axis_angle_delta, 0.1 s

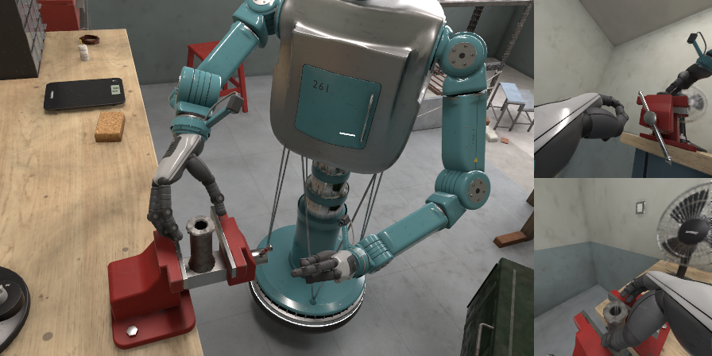R 668 -61 1058, 24 61 -75, 93 -36 0, 70, tips 15 5 125, 21 90 126, 4 89 126. L 572 81 903, 57 -81 -15, -67 -36 -65, 0, tips 33 -78 95, 29 -110 121, 5 -40 64. Camera 1048 201 1520, -72 -29 -63, -43 90 8

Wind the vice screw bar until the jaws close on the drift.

right position: -0.3 -2.6 2.1; rotation: -0.43 0.10 -0.90 1.1; gripper: 7.0; thumb: 0.0 0.0 0.0; index: 0.0 0.0 0.0; middle: 0.0 0.0 0.0
left position: 0.0 -0.1 0.0; thumb: 0.0 0.0 0.0; index: 0.0 0.0 0.0; middle: 0.0 0.0 0.0
